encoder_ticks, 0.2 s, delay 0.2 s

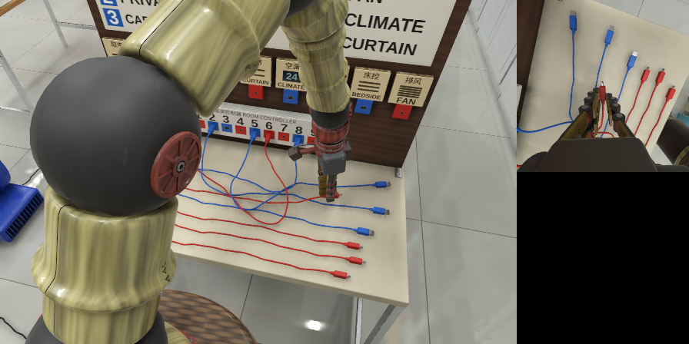R joints 22 28 36 87 -13 25 62, 566 -249 84, 4 -12 -99, -96 -29 0, 12. Torso joints 313. Camera -42 -175 820, 66 12 -74, 17 -99 -1
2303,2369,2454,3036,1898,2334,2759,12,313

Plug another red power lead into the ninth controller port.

2286,2360,2431,3046,1941,2339,2535,0,313
